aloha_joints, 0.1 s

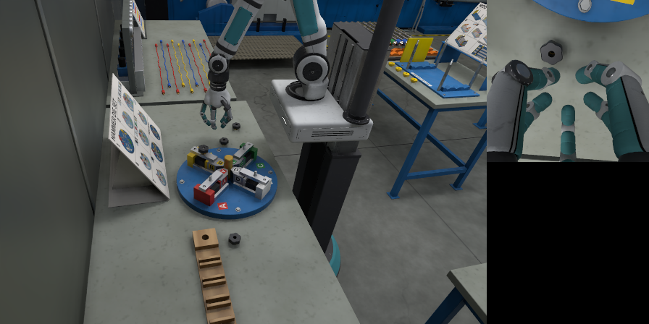R joints 12 14 142 1 24 27, 376 -64 93, 1 1 -100, 77 -64 0, 41, tips 0 -28 147, 27 -9 147, 17 22 147, -16 23 147, -27 -9 146. Torso joints 748. Base. Camera 520 1104 835, -18 -76 -62, -98 16 8
[0.211, 0.237, 2.487, 0.023, 0.414, 0.463, 0.26, 0.000, -0.028, 0.147, 0.027, -0.009, 0.147, 0.017, 0.022, 0.147, -0.016, 0.023, 0.147, -0.027, -0.009, 0.146, 0.748, 0.000, 0.000, 0.000]

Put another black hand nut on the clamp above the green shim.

[0.332, 0.273, 2.493, 0.002, 0.372, 0.040, 0.26, 0.000, -0.028, 0.147, 0.027, -0.009, 0.147, 0.017, 0.022, 0.146, -0.016, 0.023, 0.147, -0.027, -0.009, 0.146, 0.748, 0.000, 0.000, 0.000]
